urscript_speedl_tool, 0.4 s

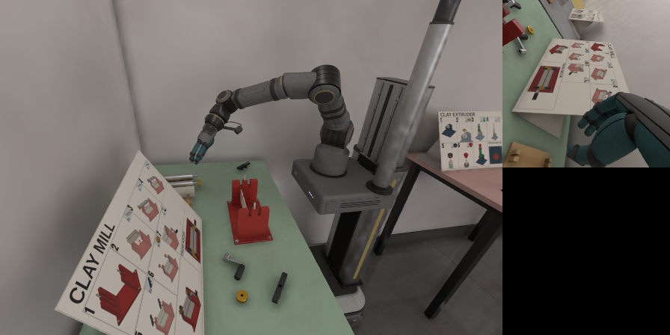R -155 346 671, -39 92 -9, -22 -18 -96, 24, tips 12 21 104, 18 58 105, 3 57 105. Base. Camera 536, 2 48 88, 100 -5 0

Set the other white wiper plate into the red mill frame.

speedl(in_tool([-0.132, -0.029, 0.001, -0.36, -0.03, -0.76]), a=5)
rq_move(180)
set_thumb([0.000, 0.000, 0.000])
set_index([0.000, 0.000, 0.000])
set_middle([0.000, 0.000, 0.000])
set_base([0.000, 0.000, 0.000])
